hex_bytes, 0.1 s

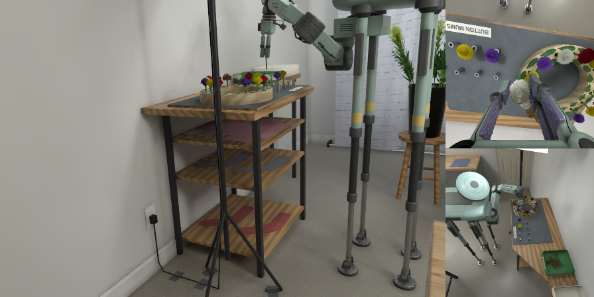R 204 73 1842, -10 99 4, -36 0 -93, 33. Base. Camera 1130, -2 28 96, 100 6 0

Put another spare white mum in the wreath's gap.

7B89298127FB7FB7E4BC4800800800
